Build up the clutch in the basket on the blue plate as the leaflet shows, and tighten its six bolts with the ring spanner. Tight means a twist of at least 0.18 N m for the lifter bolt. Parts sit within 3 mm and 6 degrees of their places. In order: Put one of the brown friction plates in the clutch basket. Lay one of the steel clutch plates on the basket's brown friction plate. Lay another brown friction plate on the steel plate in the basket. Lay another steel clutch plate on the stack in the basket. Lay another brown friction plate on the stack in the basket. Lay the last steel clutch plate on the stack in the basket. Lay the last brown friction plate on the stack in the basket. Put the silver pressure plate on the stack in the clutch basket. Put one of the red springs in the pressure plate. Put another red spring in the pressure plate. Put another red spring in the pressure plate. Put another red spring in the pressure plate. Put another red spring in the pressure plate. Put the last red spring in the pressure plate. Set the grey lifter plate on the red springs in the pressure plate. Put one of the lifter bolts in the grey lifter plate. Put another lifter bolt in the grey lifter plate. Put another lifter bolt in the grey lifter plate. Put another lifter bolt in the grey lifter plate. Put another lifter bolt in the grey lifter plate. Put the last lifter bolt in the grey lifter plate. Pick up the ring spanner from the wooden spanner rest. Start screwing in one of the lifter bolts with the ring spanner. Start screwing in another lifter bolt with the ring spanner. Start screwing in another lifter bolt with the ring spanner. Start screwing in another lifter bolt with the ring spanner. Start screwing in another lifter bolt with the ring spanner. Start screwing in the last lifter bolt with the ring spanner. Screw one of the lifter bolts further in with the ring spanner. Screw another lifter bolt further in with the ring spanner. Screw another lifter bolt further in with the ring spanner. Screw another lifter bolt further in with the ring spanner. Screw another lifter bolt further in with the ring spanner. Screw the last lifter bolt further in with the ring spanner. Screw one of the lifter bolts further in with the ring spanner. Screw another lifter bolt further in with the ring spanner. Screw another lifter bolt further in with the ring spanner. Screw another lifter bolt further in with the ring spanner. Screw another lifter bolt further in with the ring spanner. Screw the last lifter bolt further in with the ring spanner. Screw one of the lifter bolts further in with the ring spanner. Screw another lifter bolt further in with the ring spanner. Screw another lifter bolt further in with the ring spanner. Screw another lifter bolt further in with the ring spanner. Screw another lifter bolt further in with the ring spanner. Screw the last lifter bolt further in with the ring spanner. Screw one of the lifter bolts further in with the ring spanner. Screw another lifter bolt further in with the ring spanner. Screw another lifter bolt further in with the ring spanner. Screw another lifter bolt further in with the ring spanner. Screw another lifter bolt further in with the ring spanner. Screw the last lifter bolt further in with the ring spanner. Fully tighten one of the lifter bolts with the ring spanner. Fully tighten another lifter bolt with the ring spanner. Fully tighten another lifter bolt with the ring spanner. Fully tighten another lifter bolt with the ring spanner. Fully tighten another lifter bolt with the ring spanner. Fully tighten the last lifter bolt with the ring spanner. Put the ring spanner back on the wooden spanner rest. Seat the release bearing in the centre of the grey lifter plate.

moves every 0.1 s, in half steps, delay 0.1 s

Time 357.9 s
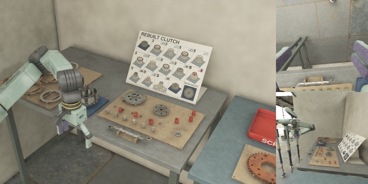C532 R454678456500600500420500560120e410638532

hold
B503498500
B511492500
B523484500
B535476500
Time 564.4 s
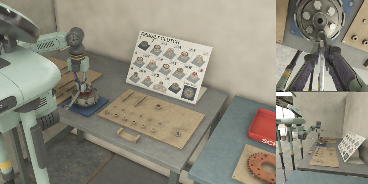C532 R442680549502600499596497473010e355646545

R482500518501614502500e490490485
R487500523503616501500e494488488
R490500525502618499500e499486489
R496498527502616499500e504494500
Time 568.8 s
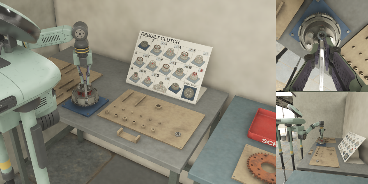C532 R446678562501600500595499530010e359638543

R523500527490380512500e543494532
R518500527489382513500e532488519
R510502524487406509500e521490510
R507504521485428506500e513498507
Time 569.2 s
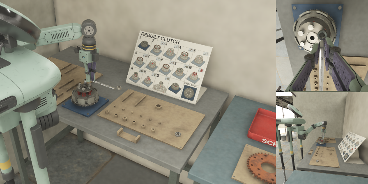C532 R451678568496599491542510590010e367636549

R502504513492462502500e503506505
R499506503497486499500
R499504494502498499500
R497502490506500499500
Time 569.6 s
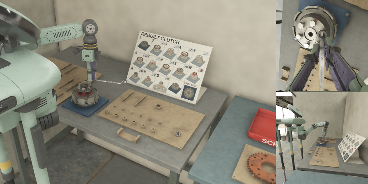C532 R451679570498599485519515597011e369635550

R499502489521500496500e477502485
R499502489529500492500e468508481
R499500494523500493500e474506484
hold
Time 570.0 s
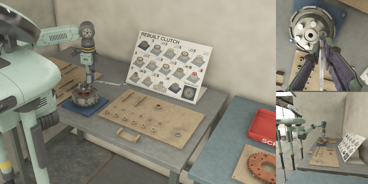C532 R451680568501600501519499598011e365636547

hold
R496500493499522498500
R494502488501550497500
R487502484501582497500
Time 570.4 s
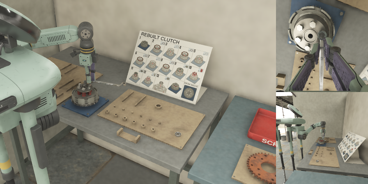C532 R450680567502600502528497596011e363637547

R484502481498604501500e488546515
R478500484498616501500e487532505
R476500488499616503500e483514493
R474500493501616502500e482506487
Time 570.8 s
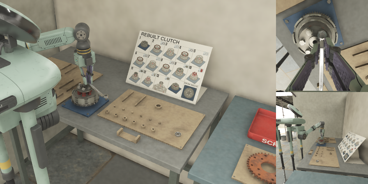C532 R447680564504600500585497552011e360645549

R473500500501618502500e483500484
R474500507500618500500e486492482
R476500510501618502500e488492486
R479500515503618501500e492490488
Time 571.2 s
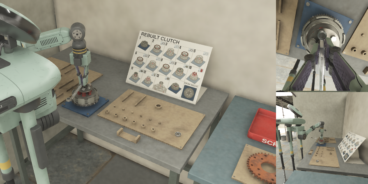C532 R442680563503600497596496472010e357646546

R481500521503618501500e496492493
R488500524500616500500e500490496
R493500526502618499500e504490498
R498500526502616499500e506494504
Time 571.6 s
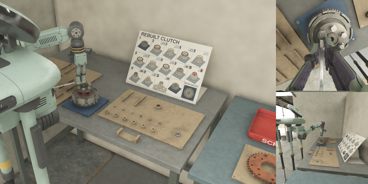C532 R439680567500600495543496410010e356644545

R503500528504618498500e510496506
R509500527504620498500e514496509
R515500524502620499500e518504518
R519500519502620499500e517500516
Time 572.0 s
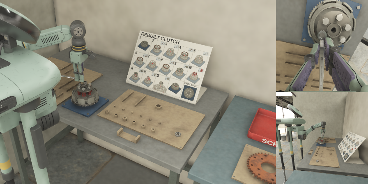C532 R439680572497600498462497408010e358643546

R523500515501618497500e516500514
R526500511501618497500e515498512
R528500506499616498500e514496511
R529500499499616498500e514502513
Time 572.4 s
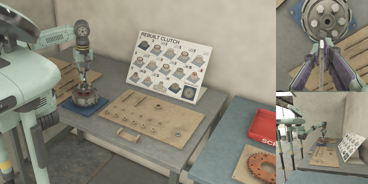C532 R442680575496600501406496466010e361643549

R529500494499620498500e513504511
R526500489499620498500e511508512
R524500485499616498500e507510510
R517500485497596499500e504500503
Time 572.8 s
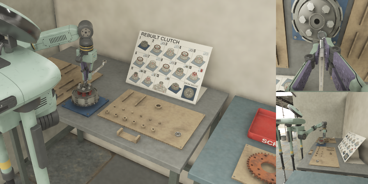C532 R448680575498600504412496547010e364644551

R512498489497570499500e504502503
R505490493
R501482497499504498500
R496486502499474498500
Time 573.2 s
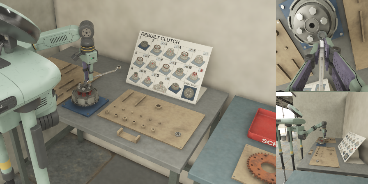C532 R449679573499600503438497578010e365644552

R491494505500450500500
R482500505500422500500
R475498504502398499500e482470469
R470498499502386499500e477484473
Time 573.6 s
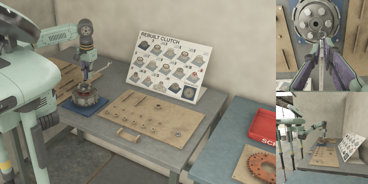C532 R447678574498600502411497545010e364640549

R470498495500386500500e479496481
R469500489499388498500e478504484
R471500483500386500500e477502481
R472500481500386500500e477500478
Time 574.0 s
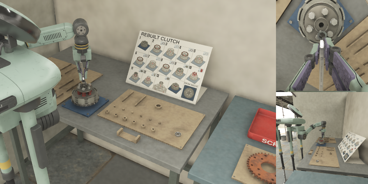C532 R441678572497600500406498467010e360638545

R476498476500386500500e479500477
R479498473500386500500e478504480
R483500471500384500500e480500479
R488500468500386500500e485502483
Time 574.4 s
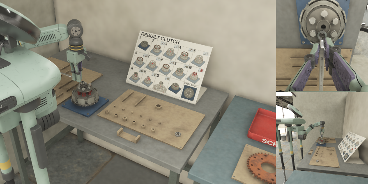C532 R436678567498600498461498408010e355638540

R492500468498386501500e486504487
R499500467498384501500e488500486
R503498467500386500500e492494484
R507498470500384500500e495496489
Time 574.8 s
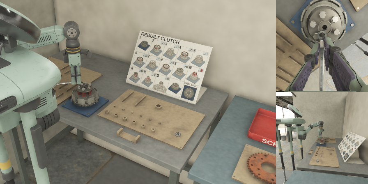C532 R435678561500600497540497408010e351639536

R510498472498386501500e498502501
R513500477498386501500e502500504
R518502482498384501500e505500506
R518500486500386500500e508502512
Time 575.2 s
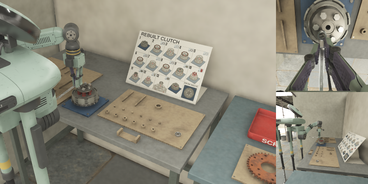C532 R437678555502600498594498467010e351638535

R520498492498386501500e514502518
R521498498496386506500e525498527
R523500506492384511500e537496537
R522500516490388512500e539494536
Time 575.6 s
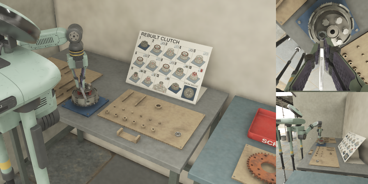C532 R442678554501600498589500546010e354638538

R517500520488390511500e534492527
R511500521487408509500e523498519
R507502519486434507500e515506517
R502506513491462505500e506510512
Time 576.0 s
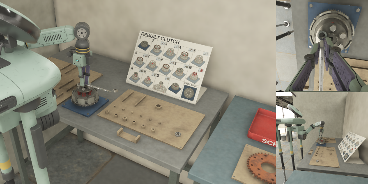C532 R445678558497599488537512592011e360637544

R500506504e501508506
R499504494502498499500
R499502489507500496500
R497502490519500493500
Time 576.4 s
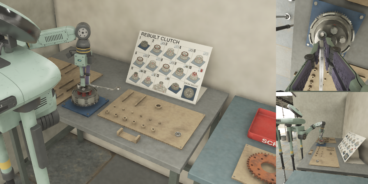C532 R445679558497599486526514595011e361638546

R497502490530500489500
R498500492523500493500
R500500496
hold
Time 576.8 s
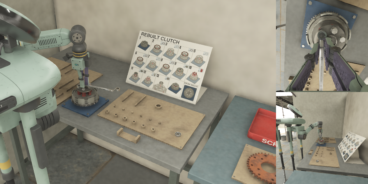C532 R444680557502600503527496596011e356637541

R501500497497500499500
R499500498499504498500
R496500493499524498500
R492502488499548498500
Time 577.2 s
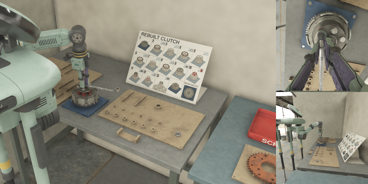C532 R444680557502600503529497596011e356638541

R486502485499578498500e488542511
R481502485497602499500e488538506
R477500487498614501500e486518494
R475500490499618503500e483502484
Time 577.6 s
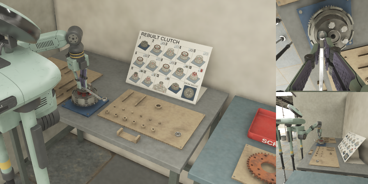C532 R442680554505600501578496562011e354645542

R473500496501616502500e485502483
R474500502501618502500e486504487
R475500508501618502500e488498486
R477500512501618502500e493490486
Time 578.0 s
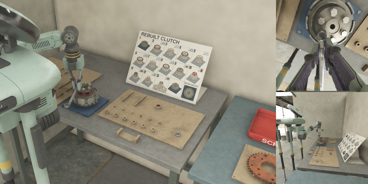C532 R437680553504600497599496485010e350647540

R480500517501618502500e495486487
R484500522500618500500e497486490
R490500523502616499500e503490496
R493500526502618499500e504490500
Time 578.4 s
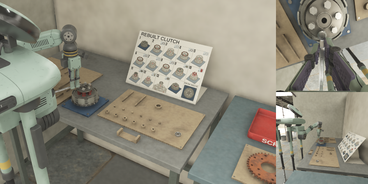C532 R433680556500600495556496417010e349645537

R500498527502620499500e511494508
R505498527502618499500e514496513
R511498526502618499500e514494513
R516500523501620497500e515490512
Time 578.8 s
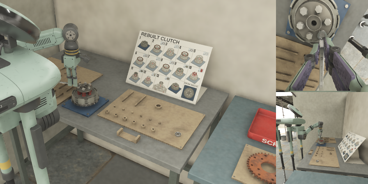C532 R432680561496600497465496406010e351644539

R521500519501618497500e516500519
R525500514501618497500e516500519
R527500509501618497500e516496514
R529500503499618498500e515502517
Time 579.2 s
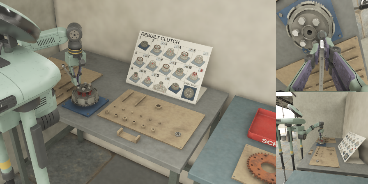C532 R435680565495600500412496453010e354643542

R528500497499618498500e514500513
R528500493499620498500e512506514
R525500487499616498500e508508512
R521500485497614499500e510522520
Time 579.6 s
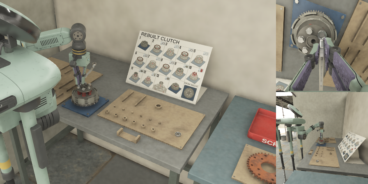C532 R441680565497600504406496534010e357643545

R517500485497594499500e505508509
R511498487497568499500e501500502
R505490493499534498500
R502482499499504498500
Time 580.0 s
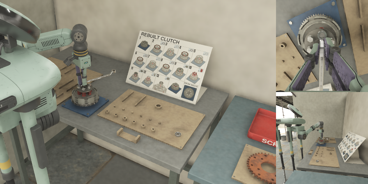C532 R443680562500600504442496581010e358645547

R500484504499476498500
R497494511500450500500
R492500515500420500500
R491498518500398500500e500476487
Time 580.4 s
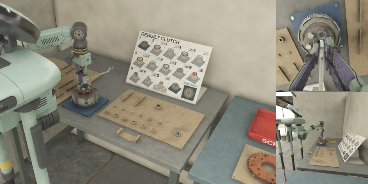C532 R443678564499600504425497566010e358641545

R488498515500386500500e500492496
R486500512500384500500e499500498
R485500506500384500500e494496492
R487500500502386499500e494500492
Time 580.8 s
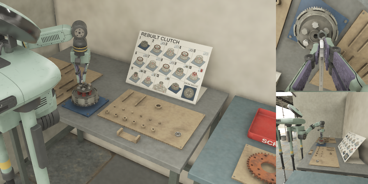C532 R441678567496600501400496491010e358638543

R489500497502384499500e492502493
R491500491500384500500e494506496
R494498488500384500500e494498492
R497498486500384500500e494498492
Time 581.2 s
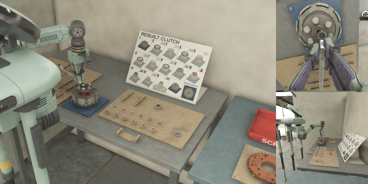C532 R438678566496600498439497421010e356638542

R502498483500384500500e495502496
R508500480500382500500e498504501
R512500480500384500500e501508506
R516500483500386500500e505500504
